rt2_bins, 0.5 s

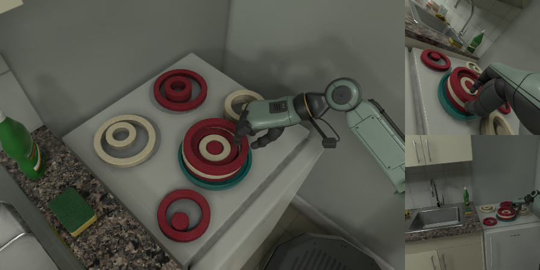R 516 29 938, 24 13 -96, 81 51 27, 14, tips 19 33 149, 20 79 151, 8 52 87, -13 49 78. Base. Camera 358 485 1614, 32 -49 -81, -81 -59 3

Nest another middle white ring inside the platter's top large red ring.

0 145 73 147 116 142 164 226 128 128 128 128 128 128 128 128 130 128 128 128 128 128 128
